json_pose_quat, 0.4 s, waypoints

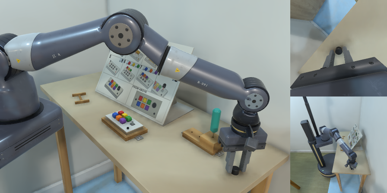R 243 -639 819, 0 1 -100, -57 82 0, 30. Camera -389 -670 1308, 81 40 -43, 45 -89 1
{"arm": {"position": [0.243, -0.639, 0.819], "rotation": [0.002, -0.297, 0.955, 0.003], "gripper": 0.030}}

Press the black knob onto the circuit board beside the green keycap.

{"arm": {"gripper": 0.012}}
